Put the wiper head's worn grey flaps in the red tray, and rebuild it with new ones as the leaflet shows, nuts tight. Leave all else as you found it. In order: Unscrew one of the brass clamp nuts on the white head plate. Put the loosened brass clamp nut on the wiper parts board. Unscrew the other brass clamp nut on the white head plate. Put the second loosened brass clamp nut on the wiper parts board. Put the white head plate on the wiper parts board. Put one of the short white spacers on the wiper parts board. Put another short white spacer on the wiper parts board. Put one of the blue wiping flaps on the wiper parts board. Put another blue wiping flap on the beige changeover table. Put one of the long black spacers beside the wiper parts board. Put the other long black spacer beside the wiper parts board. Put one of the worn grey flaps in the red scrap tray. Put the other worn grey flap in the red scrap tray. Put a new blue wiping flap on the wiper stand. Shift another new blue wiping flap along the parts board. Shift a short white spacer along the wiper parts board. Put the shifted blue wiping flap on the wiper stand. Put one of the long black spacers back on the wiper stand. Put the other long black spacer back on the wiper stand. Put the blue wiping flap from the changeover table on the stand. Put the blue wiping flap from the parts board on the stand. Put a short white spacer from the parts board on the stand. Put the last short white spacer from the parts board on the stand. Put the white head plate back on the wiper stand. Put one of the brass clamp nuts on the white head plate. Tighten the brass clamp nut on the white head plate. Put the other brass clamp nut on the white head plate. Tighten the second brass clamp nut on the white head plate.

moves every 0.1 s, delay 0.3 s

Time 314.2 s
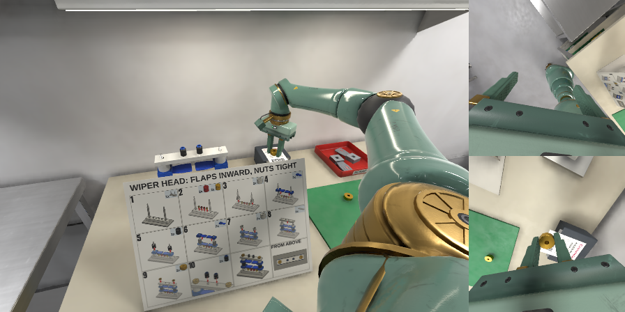C535 R531604407500600500419500558028e567540347 L378542234500600501566500575110e393503165 E451535

R448467481500473500500
R451471477500475500500
R455476475500477500500
R466484478500482500500
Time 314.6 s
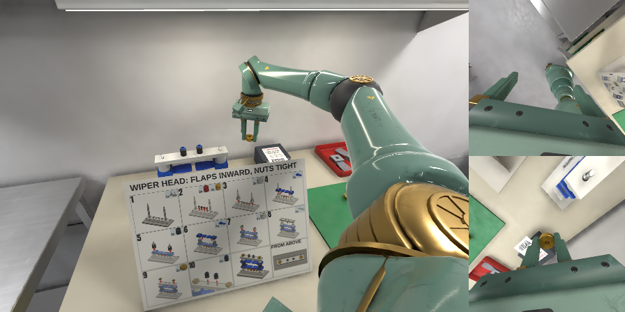C535 R508588404500600500402500519028e555533350 L378542234500600501566500575110e393503165 E451535

R478492483500488500500
R489497491499494501500
hold
hold
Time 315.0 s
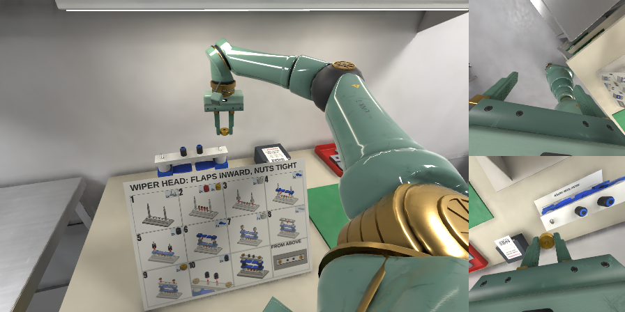C535 R492580395501600501400501490028e548530351 L378542234500600501566500575110e393503165 E451535

hold
hold
R501508496500499500500
R501517494
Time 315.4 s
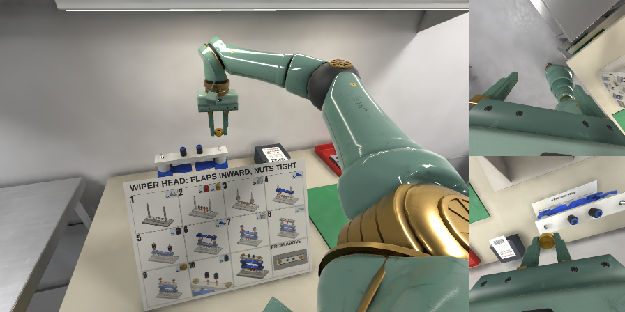C535 R489579393500600500401500485028e547529350 L378542234500600501566500575110e393503165 E451535

R501518495500499500500
R501515497
R501512498
R501510499
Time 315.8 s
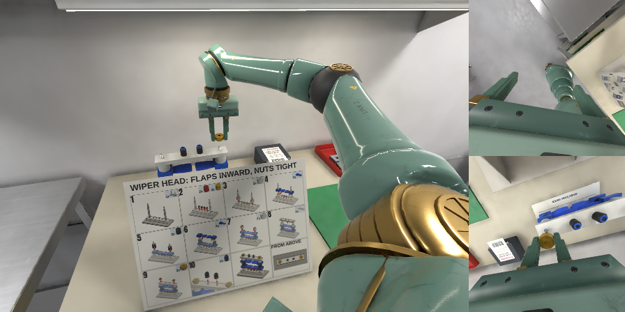C535 R489584392500600500401500484028e548531351 L378542234500600501566500575110e393503165 E451535

R501509500
R501509499
R501505499
R501501499
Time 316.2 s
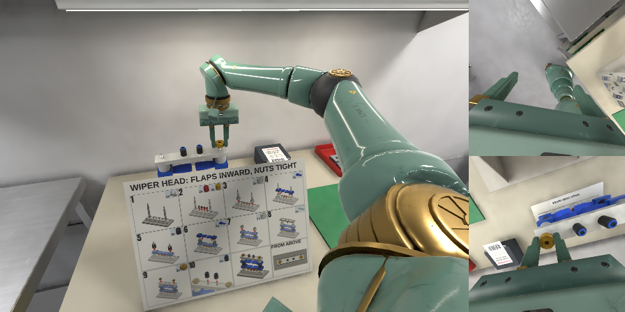C535 R489589391500600500401500483028e549533351 L378542234500600501566500575110e393503165 E451535

hold
hold
R501501499500514500500
R501501499500530500500
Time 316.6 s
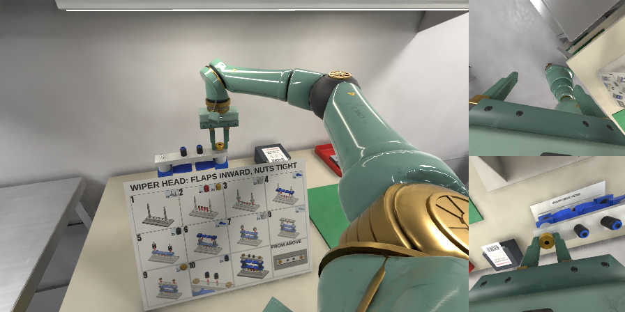C535 R489591391500600500401500483028e549534351 L378542234500600501566500575110e393503165 E451535

R501501499500543500500
R500501499499552500500e500499500
R500501499499557500500
R500501499499558499500
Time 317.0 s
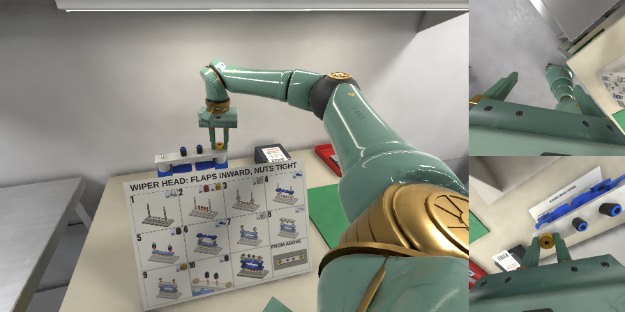C535 R489591391500600500401500513028e549535351 L378542234500600501566500575110e393503165 E451535

R500501499499558499500
R499501499499557500500
R499501499499557500500
R499501500499557500500
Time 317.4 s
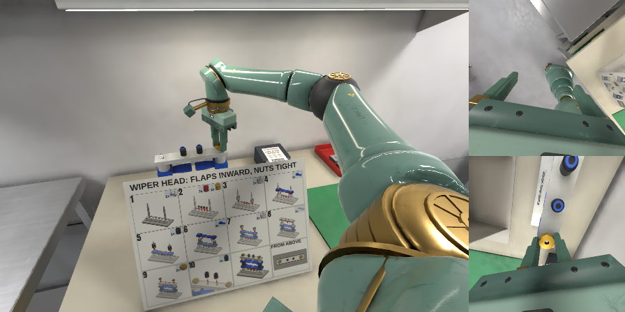C535 R489591391500600500443500582028e549535351 L378542234500600501566500575110e393503165 E451535

R499501500499558500500
R499501500499558500500
R499501501499557500500
R499501501499557500500
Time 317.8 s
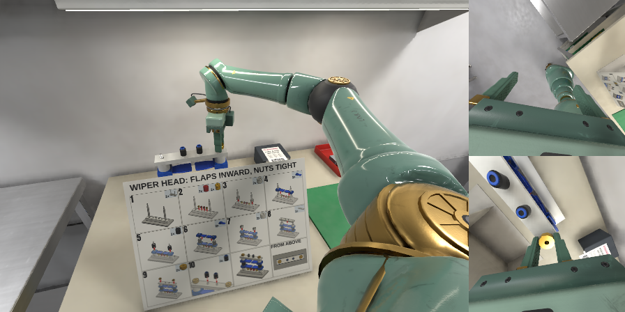C535 R489591391500600501525499597028e549537351 L378542234500600501566500575110e393503165 E451535

R499501501499557500500
R500501501499558500500
R500501502500558500500
R500501502500557500500
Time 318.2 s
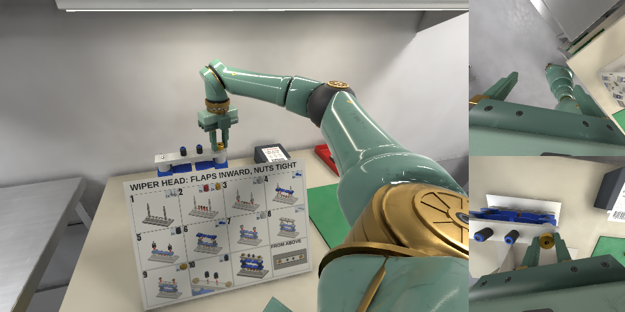C535 R489591391500600500594500535028e549540352 L378542234500600501566500575110e393503165 E451535

R500501502500557500500
R501501502500558500500
R501501501499558500500
R501501501499558500500
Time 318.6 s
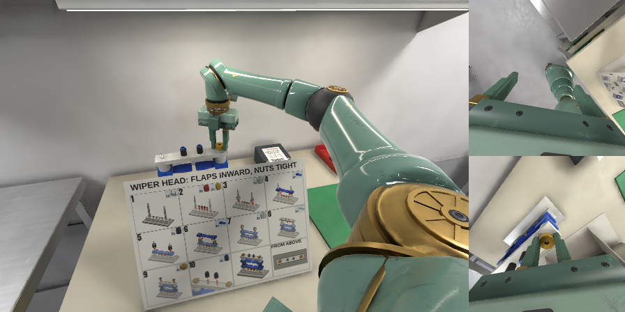C535 R489591392500600500592500462028e549541352 L378542234500600501566500575110e393503165 E451535

R501501501499558500500
R502501501499557500500
R502501500499557500500
R502501500499556500500
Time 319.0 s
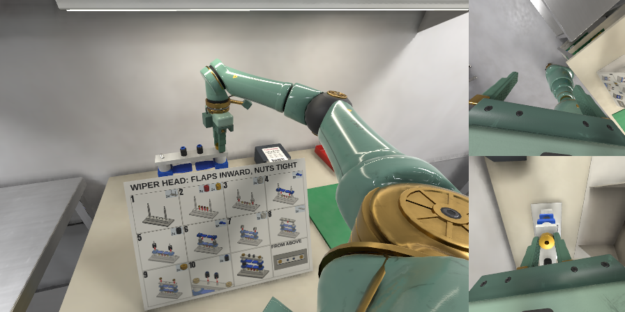C535 R489591391500600500531501405028e549544351 L378542234500600501566500575110e393503165 E451535

R502501500499549500500
R502501499499538500500
R502501499499521500500
R502501499499508500514
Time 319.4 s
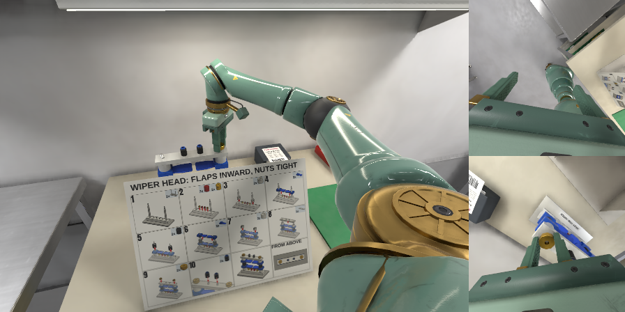C535 R489591391500600501451501413028e549547351 L378542234500600501566500575110e393503165 E451535

R502501499499502500510
hold
hold
R499499500500497500500
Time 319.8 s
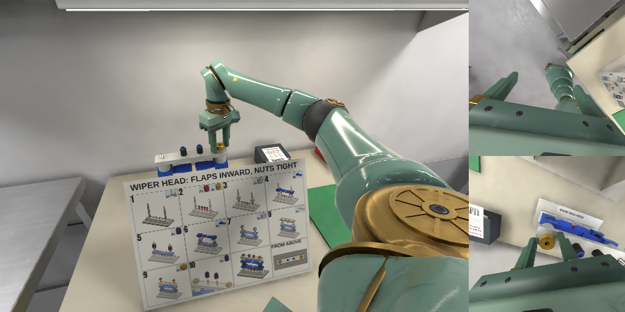C535 R489591391500600501430501429040e548548351 L378542234500600501566500575110e393503165 E451535

R500499500500485500500
R500499500500472500500
R500499500500458500500
R500500500500448500500
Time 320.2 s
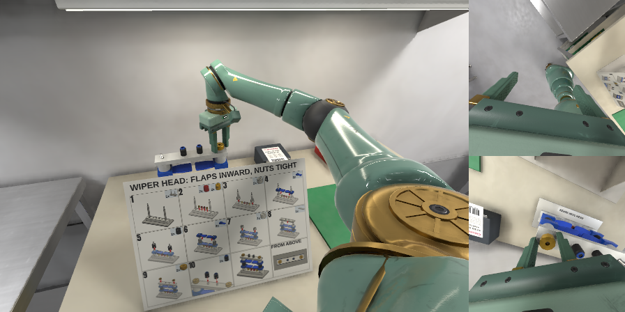C535 R489591391500600500433500426038e548548351 L378542234500600501566500575110e393503165 E451535

R500500500500444500500
R500499499500444501500
R501499499500443501500
R501499500501443500500
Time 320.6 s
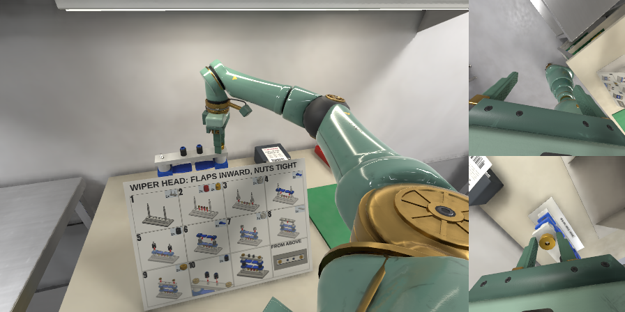C535 R489592391500600500494500400038e548546351 L378542234500600501566500575110e393503165 E451535

R500499500501443500500
R500500499500443500500
R500500500500444501500
R500499500500444501500
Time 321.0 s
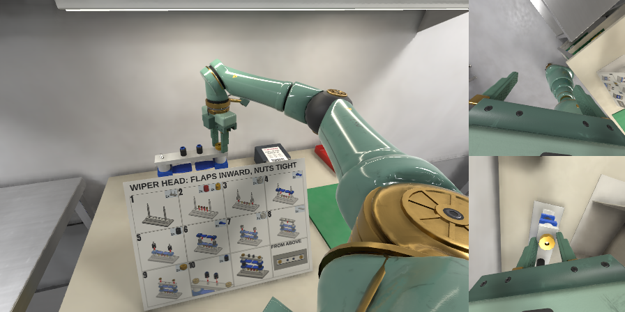C535 R489591391500600500578500438038e549542351 L378542234500600501566500575110e393503165 E451535

R500499500501443501500
R500499500501443500500
R500499499500443500500
R500499500500443500500
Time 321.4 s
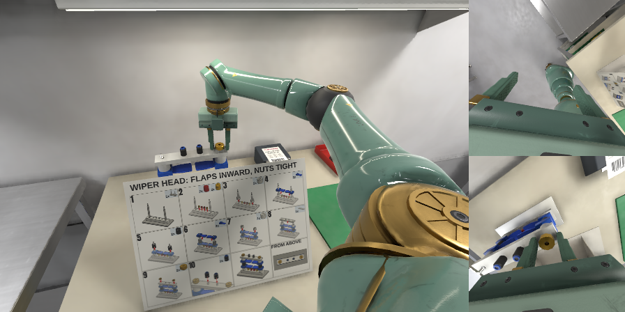C535 R489591391500600500600500508038e549541351 L378542234500600501566500575110e393503165 E451535

R501500500500444500500
R501499500500444501500
R500499499500443501500
R500499499501443500500
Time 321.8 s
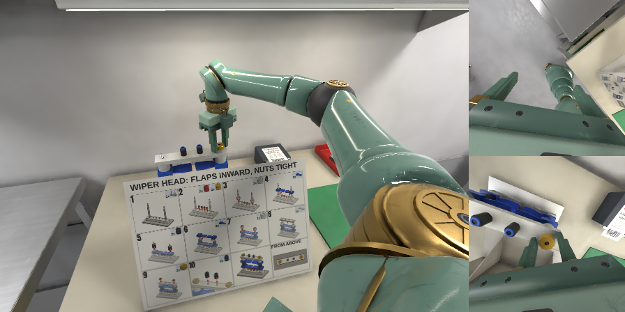C535 R489591391500600500559500581038e549539351 L378542234500600501566500575110e393503165 E451535

R500500500500443500500
R500500500500444500500
R500499500500444501500
R501499499500443501500
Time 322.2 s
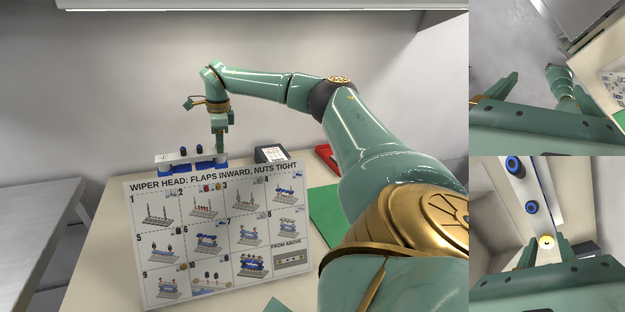C535 R489591391500600500478500597038e549537351 L378542234500600501566500575110e393503165 E451535

R501499500500443500500
R501500500500445500500
R500499500500453500500
R500499499500464500500
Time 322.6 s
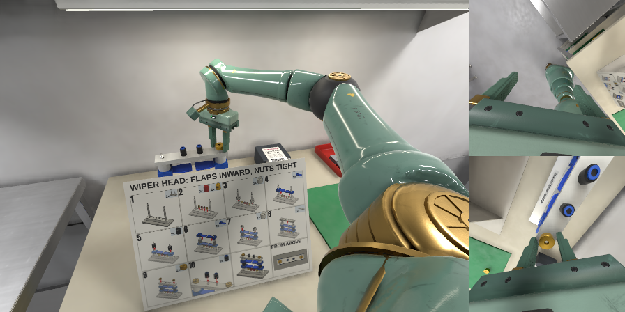C535 R489591391500600500412500547038e549535351 L378542234500600501566500575110e393503165 E451535

R500500499500480500500
R501500500500493500500
hold
hold
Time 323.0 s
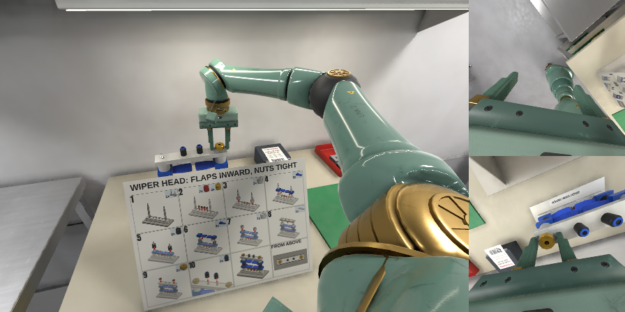C535 R489591391500600500401500484038e549534351 L378542234500600501566500575110e393503165 E451535

hold
hold
R500499500500500500462
hold
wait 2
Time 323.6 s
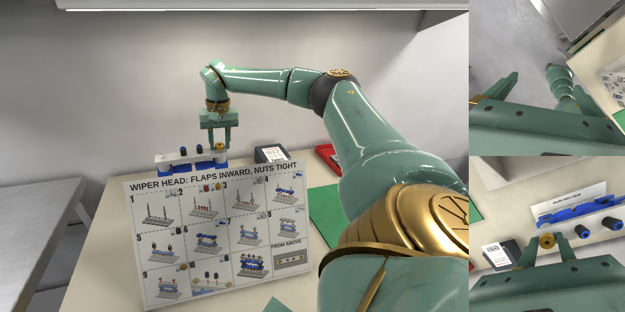C535 R489591391500600500401500483038e549534351 L378542234500600501566500575110e393503165 E451535

R501500500500503500500
R501500500500514500500
R501500500500529500500
R501500500500543500500
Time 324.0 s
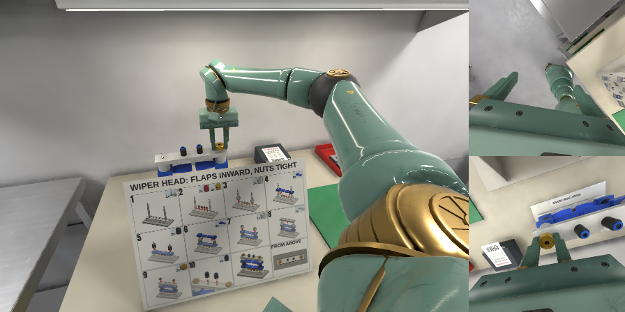C535 R489591391500600500401500483028e549534351 L378542234500600501566500575110e393503165 E451535

R501500500500552500500
R501500500500556500500
R500500500500556499500
R500500500500556499500
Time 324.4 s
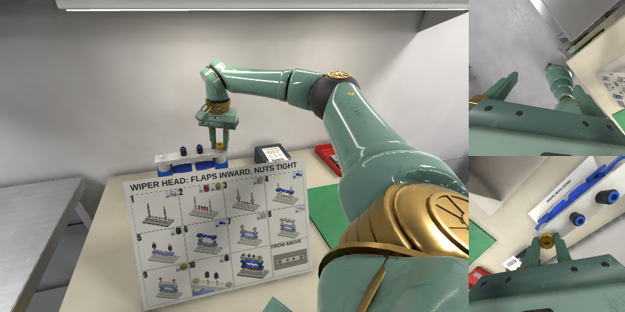C535 R489591392500600500406500533028e549534351 L378542234500600501566500575110e393503165 E451535

R500500500500557500500
R500500501499557500500
R500500501499557500500
R500500501500557500500
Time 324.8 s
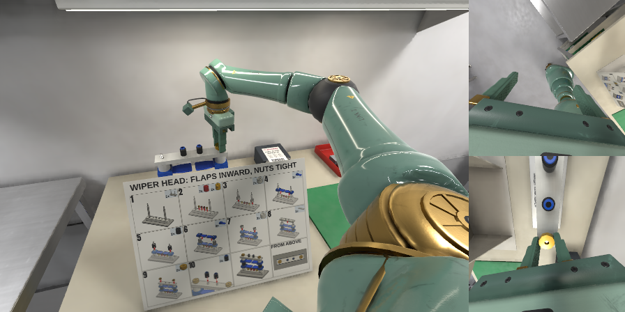C535 R489591391500600500462500593028e549536351 L378542234500600501566500575110e393503165 E451535

R500500501500557500500
R500500501499557500500
R500500501499557500500
R500500501500557500500
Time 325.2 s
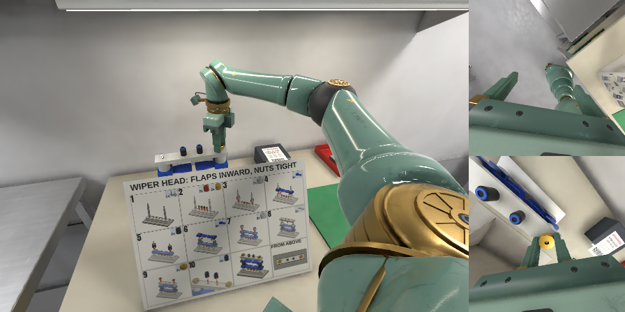C535 R489591391500600500546500589028e549538351 L378542234500600501566500575110e393503165 E451535

R500500501500556500500
R501500502500557500500
R501500502499557500500
R501500502499557500500
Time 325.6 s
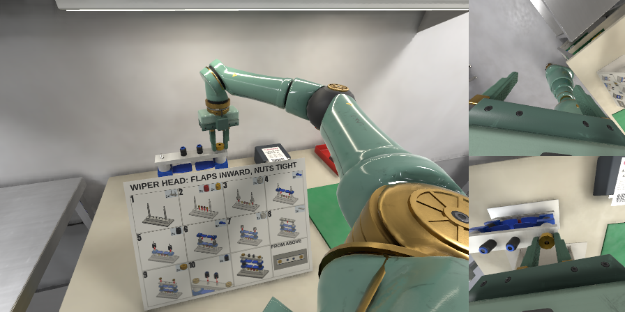C535 R489591391500600500597500524028e549540351 L378542234500600501566500575110e393503165 E451535

R501500502500557500500
R501500502500557499500
R501500501500557499500
R501500501499556500500
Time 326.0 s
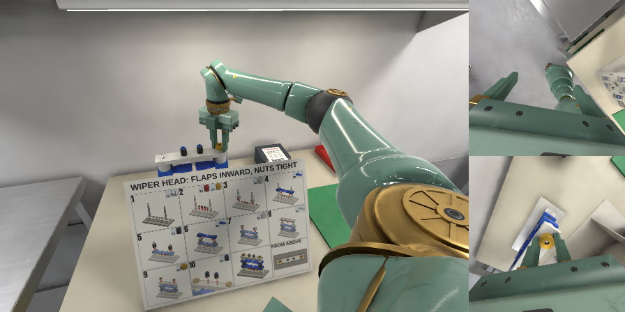C535 R489591391500600500582500442028e549543352 L378542234500600501566500575110e393503165 E451535

R501500501499557500500
R502500501499557499500
R502500501499555499500
R501500501499547500500
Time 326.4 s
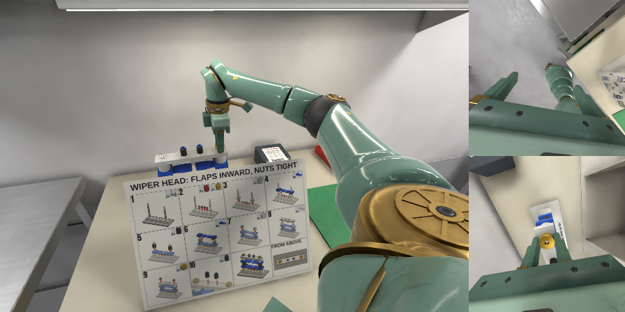C535 R489591391500600500510501400028e549546351 L378542234500600501566500575110e393503165 E451535

R501500501499536500500
R501500501499521500500
R501500501500507500514
R501500501500501500510
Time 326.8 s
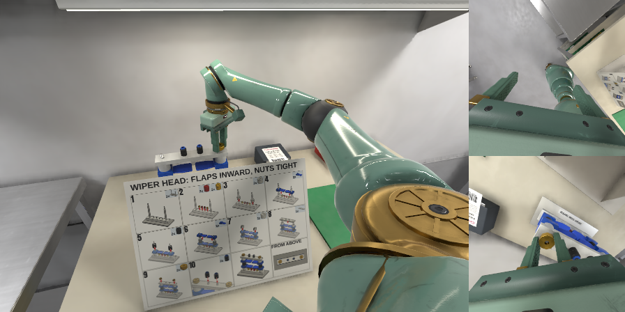C535 R489591392500600501439501421028e548548351 L378542234500600501566500575110e393503165 E451535

hold
hold
R500499498500497500500
R500499499500485500500
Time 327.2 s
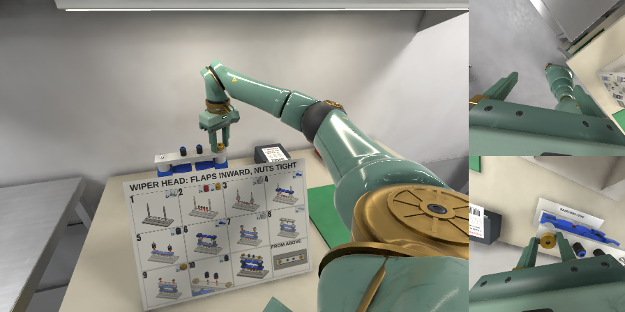C535 R489592392500600501429501429038e548549351 L378542234500600501566500575110e393503165 E451535

R501499500500471501500
R501499500500458501500
R500500499500448500500
R500500499500444500500
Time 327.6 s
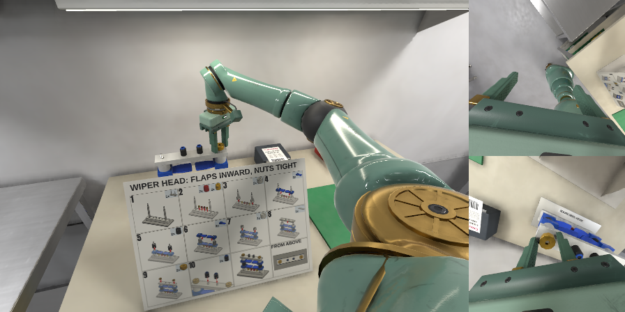C535 R489591392500600500441500419038e548548351 L378542234500600501566500575110e393503165 E451535

R500499500501443500500
R501499500501444500500
R501499500500443500500
R500499500500443500500
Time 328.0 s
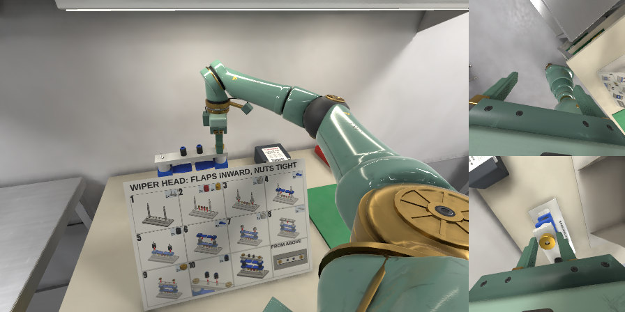C535 R489592391500600500515500401038e548546351 L378542234500600501566500575110e393503165 E451535

R500499500500443501500
R500500499500444501500
R501500500501444500500
R500499500501443500500
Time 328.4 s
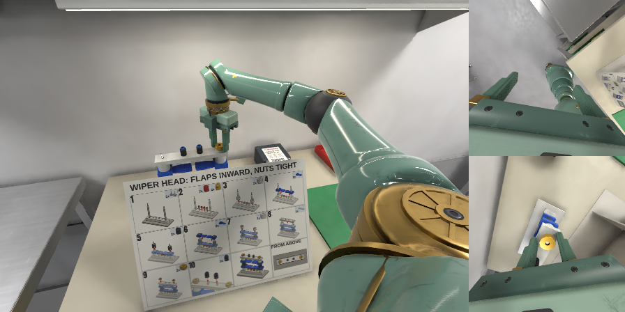C535 R489591392500600500585500447038e548543351 L378542234500600501566500575110e393503165 E451535

R500499500500443501500
R500499499500443501500
R501500499500444500500
R501500500501444500500
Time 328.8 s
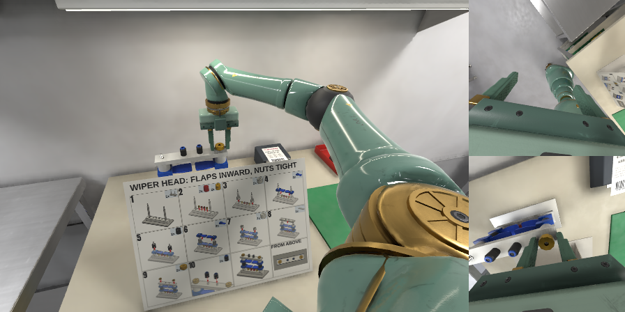C535 R489591392500600500596500529038e549541351 L378542234500600501566500575110e393503165 E451535

R500499500500443501500
R500499500500443500500
R500499499500443500500
R500499499500443500500
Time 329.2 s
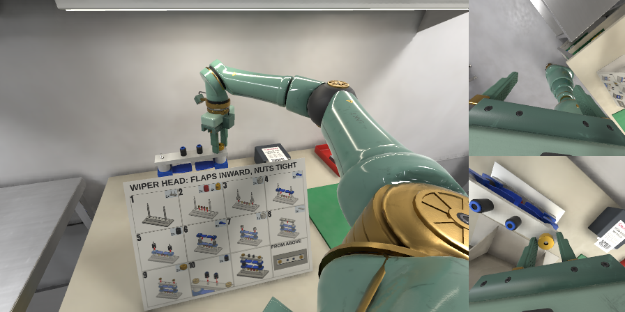C535 R489592392500600500541500591038e549539351 L378542234500600501566500575110e393503165 E451535

R500500500500444501500
R500500500500444501500
R501499500500443500500
R501499500501443500500
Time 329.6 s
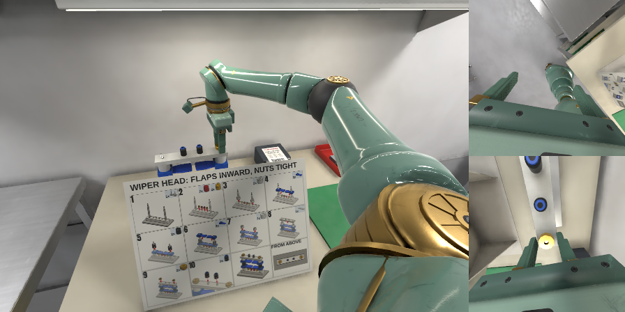C535 R489592392500600500448500586038e549536351 L378542234500600501566500575110e393503165 E451535

R500499500500445501500
R500500499500453500500
R500500500500464500500
R501499500500479500500
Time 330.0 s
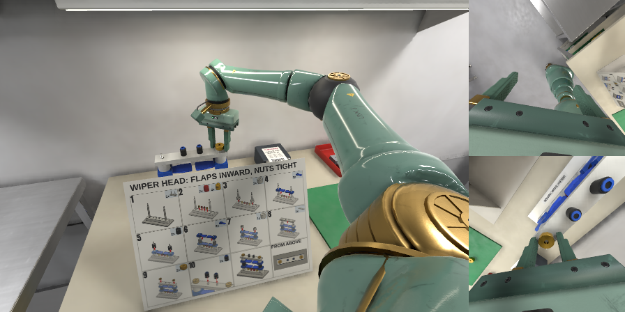C535 R489591392500600500402500518038e549535351 L378542234500600501566500575110e393503165 E451535

hold
hold
R500500499
R500500499500500500462
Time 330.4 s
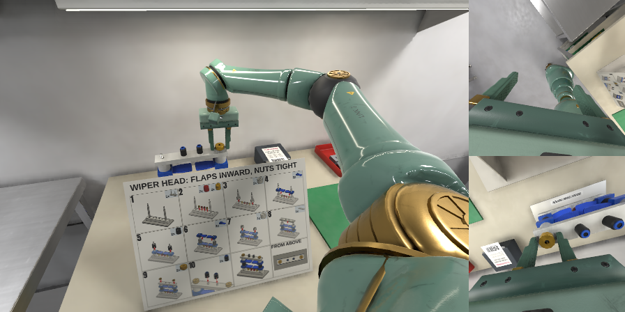C535 R489591392500600500401500483038e549534351 L378542234500600501566500575110e393503165 E451535

hold
hold
hold
R501500500500503500500
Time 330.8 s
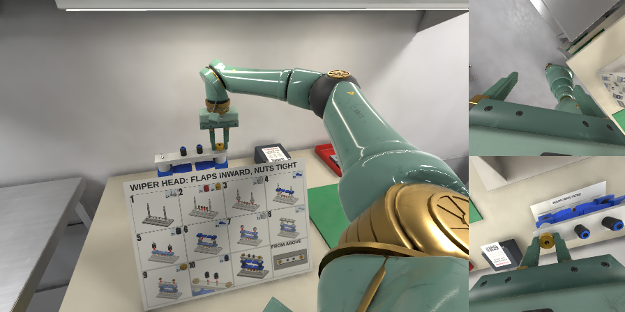C535 R489591392500600500401500483028e549534351 L378542234500600501566500575110e393503165 E451535

R501500500500515500500
R501500500500529500500
R501500500500542500500
R501500500500552500500
R501500500499556500500
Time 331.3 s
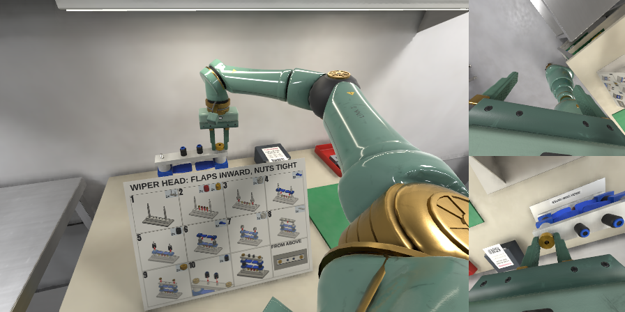C535 R489591392500600500400500492028e549534351 L378542234500600501566500575110e393503165 E451535

R500500500499556500500
R500500500499556499500
R500500500499557499500
R500500500499557500500
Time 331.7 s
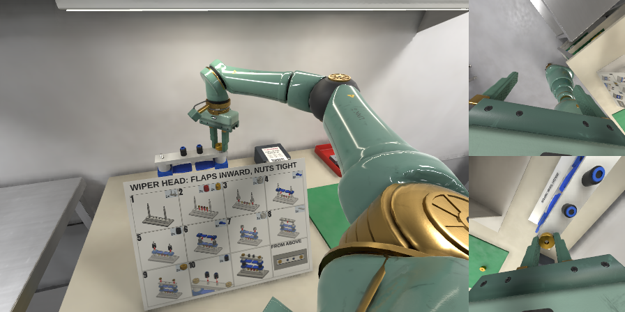C535 R489591392500600500421500561028e549536351 L378542234500600501566500575110e393503165 E451535

R500500501500557500500
R500500501499557500500
R500500501499557500500
R500500501499556500500
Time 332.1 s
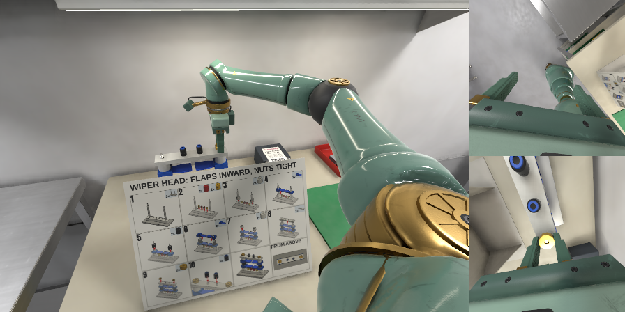C535 R489592392500600500494500600028e549538351 L378542234500600501566500575110e393503165 E451535

R500500501499557500500
R500500502499557500500e499501500
R500500502500557500500
R500500502500557500500
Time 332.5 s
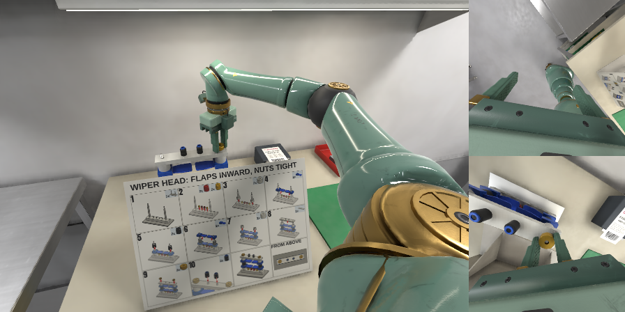C535 R489592391500600500578500562028e549540351 L378542234500600501566500575110e393503165 E451535

R501500502500557500500
R501500502499557500500
R501500502499557500500
R501500502500557499500
